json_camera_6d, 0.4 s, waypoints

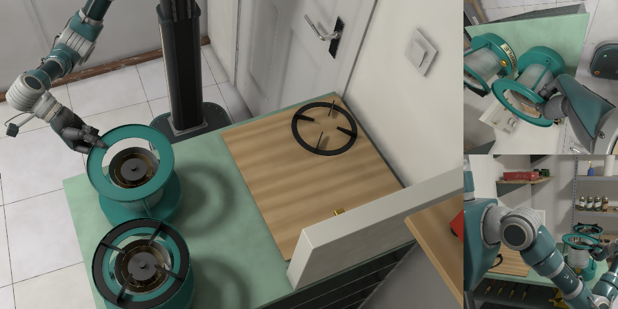R -327 -20 1205, 94 29 -19, -2 60 80, 0, tips 15 42 123, 22 56 125, 5 53 125, -10 43 55, -22 42 50. Base. Camera 1212, 3 -55 -84
{"arm": {"position": [-0.327, -0.020, 1.205], "rotation": [-0.348, 0.746, -0.567, -0.022, 0.598, 0.801], "gripper": 0.000, "thumb": [0.015, 0.042, 0.123], "index": [0.022, 0.056, 0.125], "middle": [0.005, 0.053, 0.125], "ring": [-0.010, 0.043, 0.055], "little": [-0.022, 0.042, 0.050]}, "base": [0.000, 0.000, 0.000]}

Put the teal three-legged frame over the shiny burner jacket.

{"arm": {"position": [-0.327, -0.019, 1.206], "rotation": [-0.314, 0.743, -0.590, -0.014, 0.618, 0.786], "gripper": 0.000, "thumb": [0.015, 0.065, 0.113], "index": [0.019, 0.035, 0.115], "middle": [0.005, 0.038, 0.116], "ring": [-0.010, 0.043, 0.055], "little": [-0.022, 0.042, 0.051]}, "base": [0.000, 0.000, 0.000]}
